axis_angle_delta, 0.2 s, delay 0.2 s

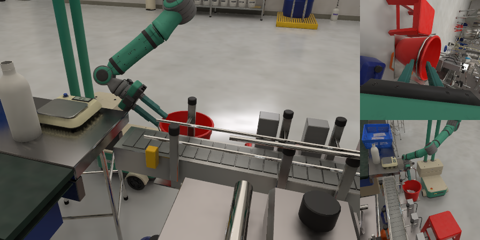R 297 -535 178, 82 1 -57, 57 0 82, 41. Camera 659 -1476 754, -25 83 -50, 96 29 1

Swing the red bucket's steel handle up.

position: 0.5 0.0 2.5; rotation: -0.58 0.35 0.74 0.1
